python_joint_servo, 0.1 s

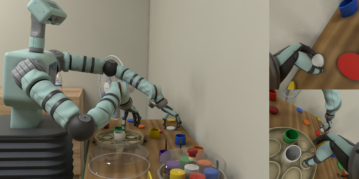R joints 48 46 -42 119 77 -86 51, 448 -82 927, -4 4 -100, 73 69 0, 66, tips 13 0 105, 18 78 105, 3 78 105. L joints 87 31 -94 56 84 -42 52, 672 85 867, 0 0 -100, -96 29 0, 45, tips 13 -9 105, 18 -66 105, 4 -65 105. Torso joints 257. Base. Camera 348 -1365 1330, 9 98 -18, 100 -9 2
right.servo_j([0.831, 0.795, -0.728, 2.082, 1.352, -1.508, 0.884])
right.gripper.move(0.066)
right.move_thumb(0.013, 0.000, 0.105)
right.move_index(0.018, 0.078, 0.105)
right.move_middle(0.003, 0.078, 0.105)
left.servo_j([1.512, 0.534, -1.643, 0.979, 1.461, -0.733, 0.914])
left.gripper.move(0.045)
left.move_thumb(0.013, -0.009, 0.105)
left.move_index(0.018, -0.066, 0.105)
left.move_middle(0.004, -0.065, 0.105)
torso.move(0.257)
base.move(0.000, 0.000, 0.000)

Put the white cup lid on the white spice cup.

right.servo_j([0.891, 0.757, -0.712, 1.909, 1.344, -1.487, 0.839])
left.servo_j([1.538, 0.564, -1.646, 1.041, 1.459, -0.761, 0.953])
left.gripper.move(0.029)
left.move_thumb(0.013, -0.017, 0.104)
left.move_index(0.018, -0.062, 0.105)
left.move_middle(0.004, -0.064, 0.105)
